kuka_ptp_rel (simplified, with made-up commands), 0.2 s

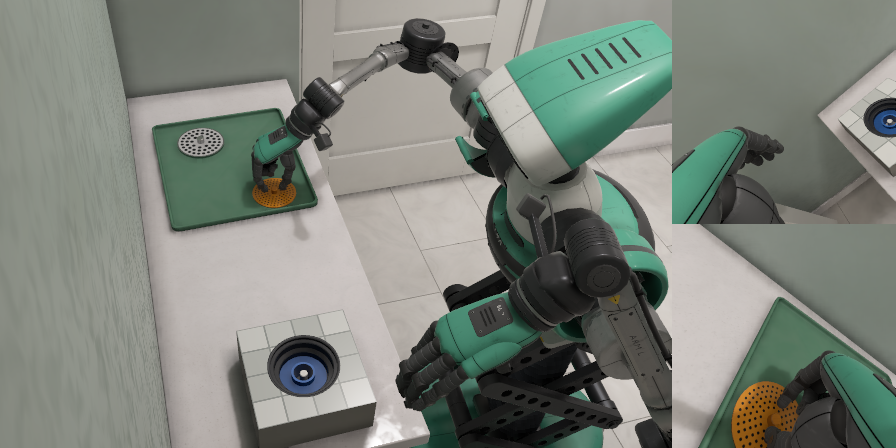R joints 110 78 -90 122 -111 69 -132, 525 -277 26, -1 1 -100, 100 0 -1, 11, tips 16 29 125, 15 65 126, 7 44 74, -10 40 66, -21 39 60. L joints 151 78 -79 99 96 -111 22, 400 397 325, 0 0 -100, -100 0 0, 96, tips 15 12 123, 21 -106 124, 4 -106 125, -13 -107 122, -28 -104 102. Torso joints 162. Base. Camera 648 807 1014, -16 -69 -71, -98 19 4

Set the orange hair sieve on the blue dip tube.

R: PTP_REL {A1 -0.37, A2 -0.01, A3 -0.17, A4 -0.01, A5 -0.41, A6 -0.38, A7 0.17}
R: GRIP(3.7)
R: SET_thumb({thumb_x -0.9, thumb_y 3.3, thumb_z 0.0})
R: SET_index({index_x 0.0, index_y -4.0, index_z 0.1})
